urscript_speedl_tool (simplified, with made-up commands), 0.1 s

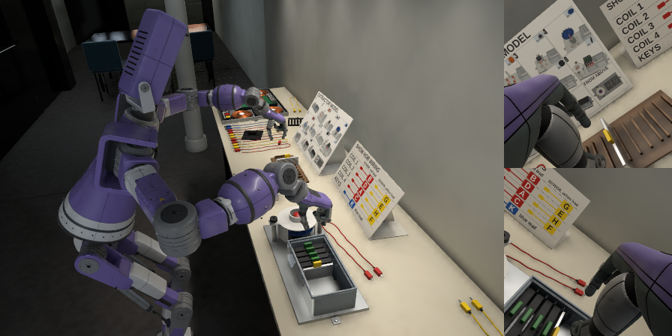R 143 664 825, 2 100 0, 97 -2 26, 22, tips 15 21 125, 15 73 125, 6 43 74, -10 40 66. L 76 707 1525, -1 100 -1, -99 -1 -14, 24, tips 15 -20 125, 15 -74 126, 6 -44 74, -10 -40 66. Base. Camera 883, -3 49 87, 100 6 0

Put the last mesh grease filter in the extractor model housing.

right: speedl(in_tool([0.023, -0.007, -0.229, -0.01, 0.02, -0.14]), a=5)
right: rq_move(196)
right: set_thumb([0.000, 0.000, 0.000])
right: set_index([0.000, 0.000, 0.000])
right: set_middle([0.000, 0.000, 0.000])
right: set_ring([0.000, 0.000, 0.000])
left: speedl(in_tool([-0.035, -0.068, 0.140, 0.00, 0.00, -0.09]), a=5)
left: rq_move(190)
left: set_thumb([0.000, 0.000, 0.000])
left: set_index([0.000, 0.000, 0.000])
left: set_middle([0.000, 0.000, 0.000])
left: set_ring([0.000, 0.000, 0.000])
set_base([0.000, 0.000, 0.00])
